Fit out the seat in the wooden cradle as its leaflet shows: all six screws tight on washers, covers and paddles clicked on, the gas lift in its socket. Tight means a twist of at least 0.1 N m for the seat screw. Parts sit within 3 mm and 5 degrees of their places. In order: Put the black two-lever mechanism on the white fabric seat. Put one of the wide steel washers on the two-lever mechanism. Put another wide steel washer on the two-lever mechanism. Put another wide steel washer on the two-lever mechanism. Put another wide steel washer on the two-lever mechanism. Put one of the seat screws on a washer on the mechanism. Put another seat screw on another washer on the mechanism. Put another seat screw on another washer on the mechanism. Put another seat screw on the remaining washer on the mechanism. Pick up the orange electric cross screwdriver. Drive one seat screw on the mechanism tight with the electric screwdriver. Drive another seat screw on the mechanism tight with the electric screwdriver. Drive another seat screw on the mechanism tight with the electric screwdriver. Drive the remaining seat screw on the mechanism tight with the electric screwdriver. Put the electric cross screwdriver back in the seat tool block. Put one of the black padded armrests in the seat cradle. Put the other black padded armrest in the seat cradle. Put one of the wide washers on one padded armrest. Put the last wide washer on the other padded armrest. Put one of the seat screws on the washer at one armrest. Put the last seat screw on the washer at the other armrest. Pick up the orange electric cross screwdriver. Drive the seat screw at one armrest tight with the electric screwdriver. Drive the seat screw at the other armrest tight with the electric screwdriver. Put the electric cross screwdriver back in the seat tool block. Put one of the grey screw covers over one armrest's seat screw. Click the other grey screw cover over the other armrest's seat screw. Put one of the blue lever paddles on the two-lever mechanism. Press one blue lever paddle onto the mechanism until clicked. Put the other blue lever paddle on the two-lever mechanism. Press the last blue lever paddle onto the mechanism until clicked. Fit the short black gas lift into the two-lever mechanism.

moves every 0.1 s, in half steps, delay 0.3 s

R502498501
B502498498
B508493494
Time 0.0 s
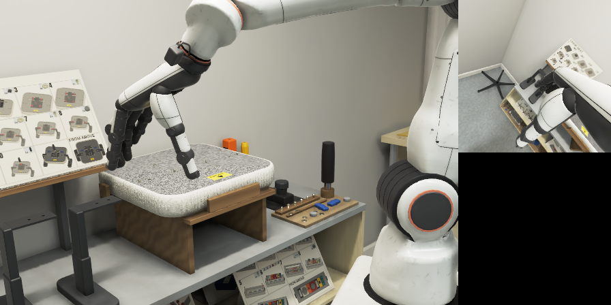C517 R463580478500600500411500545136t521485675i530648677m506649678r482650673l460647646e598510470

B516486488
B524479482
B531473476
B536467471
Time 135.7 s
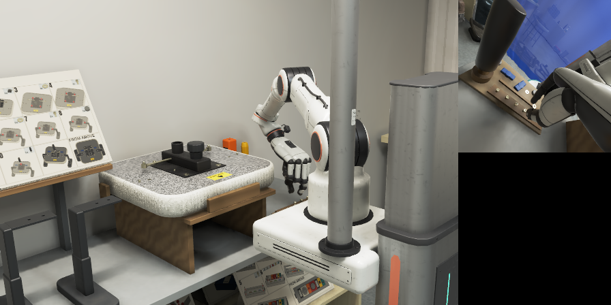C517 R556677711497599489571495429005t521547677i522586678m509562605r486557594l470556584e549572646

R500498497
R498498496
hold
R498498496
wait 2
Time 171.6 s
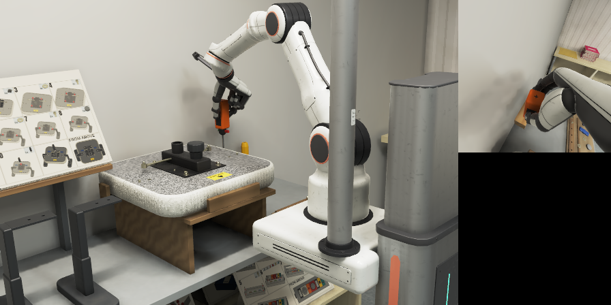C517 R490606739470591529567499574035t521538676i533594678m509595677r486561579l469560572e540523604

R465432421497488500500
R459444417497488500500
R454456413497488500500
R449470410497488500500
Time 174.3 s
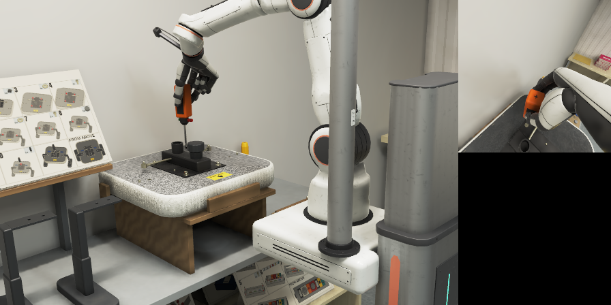C517 R461586684464591520547499588035t521537676i533594678m509595677r486561579l469560572e550510574

R504506498
R504506498
R503502500
hold
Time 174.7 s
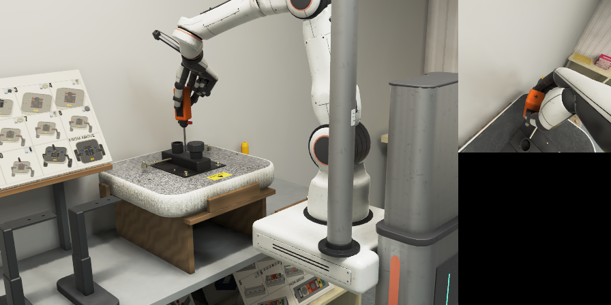C517 R461589684464591520547499588035t522537676i534594678m509595677r486561579l469560572e549510575

hold
R501504498
R501508498
R504510498
R504512498
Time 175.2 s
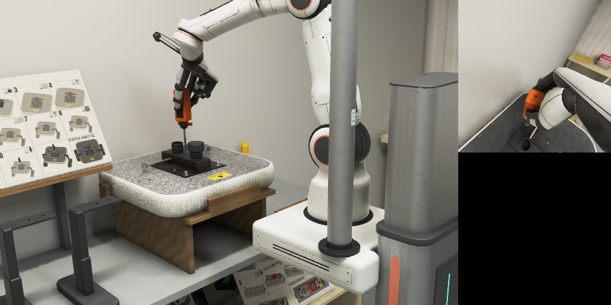C517 R461590684464591520547499588035t522537676i534594678m509594677r486561579l469560572e549510575

R503514500
R501516498
hold
hold
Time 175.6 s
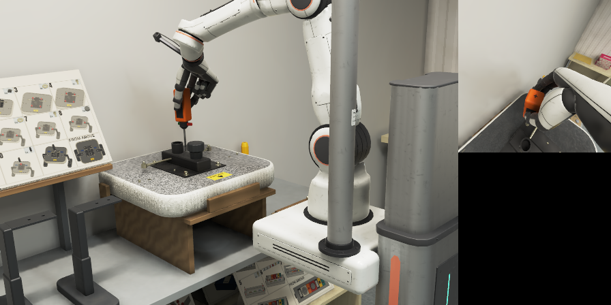C517 R461590684464591520547499588035t523537676i534594678m509594677r486561579l469560572e549510575

R503516500
hold
Rt502540486
hold
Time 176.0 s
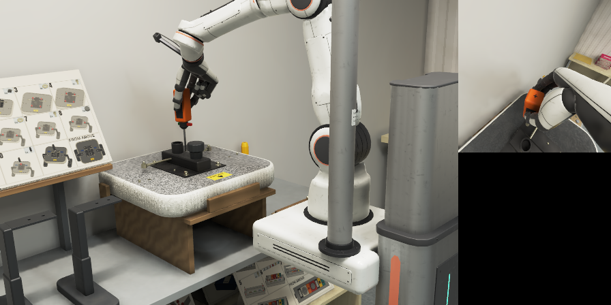C517 R461590684464591520547499588035t523537676i534594678m509594677r486561579l469560572e549510575

hold
R501516498
hold
hold
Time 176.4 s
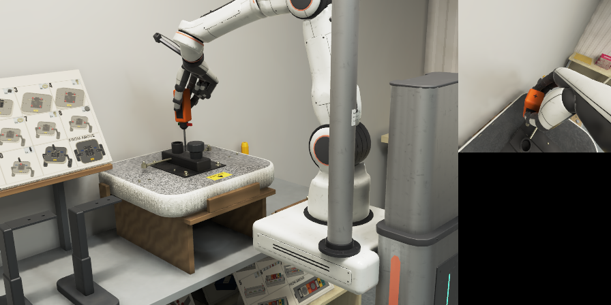C517 R461590684464591520547499588035t523537676i534594678m509594677r486561579l469560572e549510575

hold
hold
hold
hold
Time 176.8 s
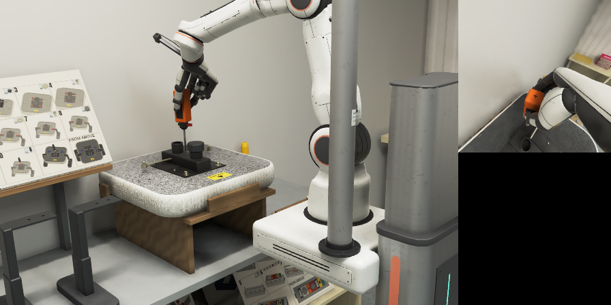C517 R461591684464591520547499588035t523537676i534594678m509594677r486561579l469560572e549510575

hold
R503514500
hold
hold
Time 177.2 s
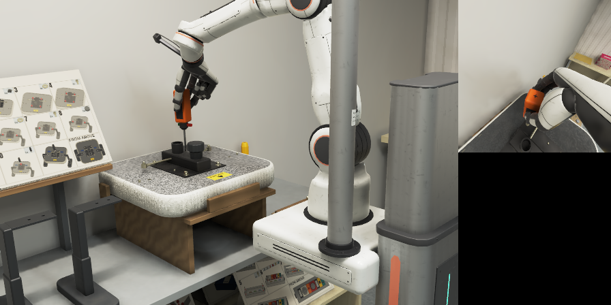C517 R461591684464591520547499588035t523537676i534594678m509594677r486561579l469560572e549510575

R502514497
hold
R503514500
hold
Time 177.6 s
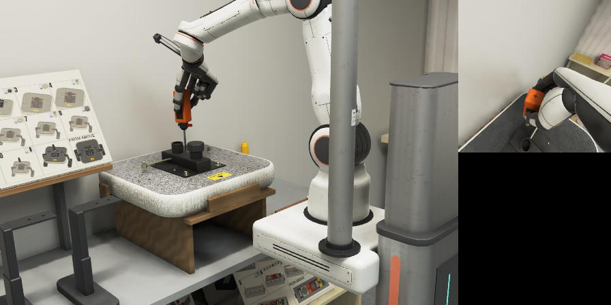C517 R461591684464591520547499588035t523537676i534594678m509594677r486561579l469560572e549510575

R503508500
R502502497
R501500498
hold
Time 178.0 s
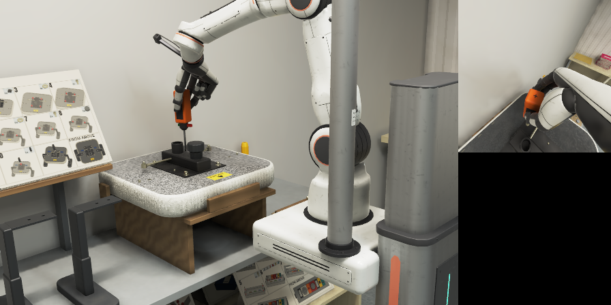C517 R461591684464591520547499588035t523537676i534594678m509594677r486561579l469560572e549510575

hold
hold
hold
hold
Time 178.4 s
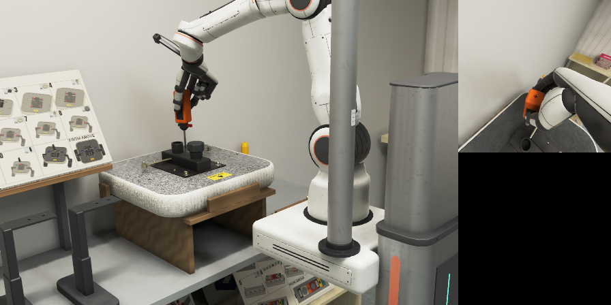C517 R461591684464591520547499588035t522537676i534594678m509594677r486561579l469560572e549511575

hold
hold
R503502500
hold
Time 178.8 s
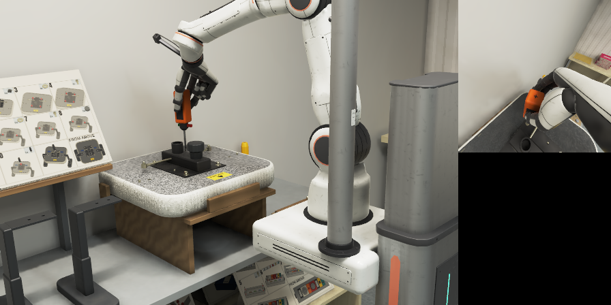C517 R461591684464591520547499588035t522537676i534594678m509594677r486561579l469560572e549510575

hold
hold
hold
hold
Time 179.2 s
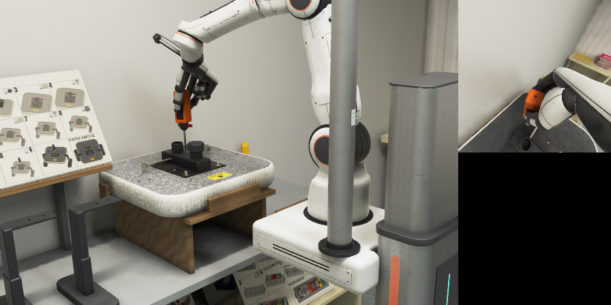C517 R461591684464591520547499588035t522537676i534594678m509594677r486561579l469560572e549510575

R503500500500502500500
hold
hold
hold
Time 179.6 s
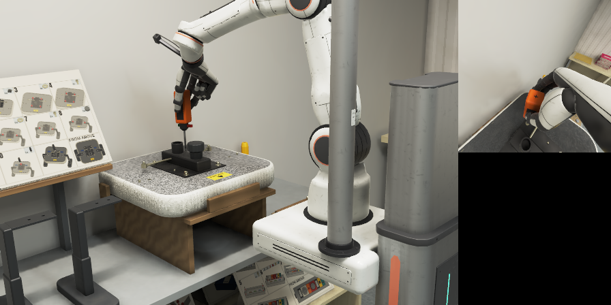C517 R461591684464591519547500588035t521538676i534594678m509595677r486561579l469560572e549510575

hold
hold
R503502500
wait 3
R503500500
Rt507540486m498480493
